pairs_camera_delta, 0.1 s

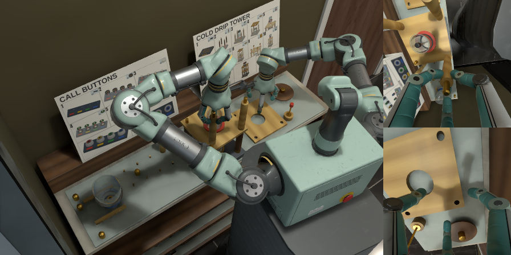R 293 -112 1715, 0 61 79, 19 -77 60, 92, tips 0 -54 147, 47 26 147, -47 27 147. L 71 -29 1292, -3 61 79, 82 46 -33, 18, tips 0 16 145, 14 -9 146, -16 -9 146. Base. Camera 1345, 0 -61 -79

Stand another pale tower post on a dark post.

R: position x=+0 y=+0 z=+0 grip=+1 thumb thumb_x=+0 thumb_y=+0 thumb_z=+0 index index_x=+0 index_y=+0 index_z=+0 middle middle_x=-1 middle_y=+0 middle_z=+1 | L: position x=+0 y=+6 z=+8 rotation rx=+0.1 ry=-0.3 rz=+0.3 grip=+2 thumb thumb_x=+0 thumb_y=-27 thumb_z=-17 index index_x=-34 index_y=+19 index_z=-28 middle middle_x=+34 middle_y=+20 middle_z=-29 | base forward=+0 left=+0 turn_left=+0.0
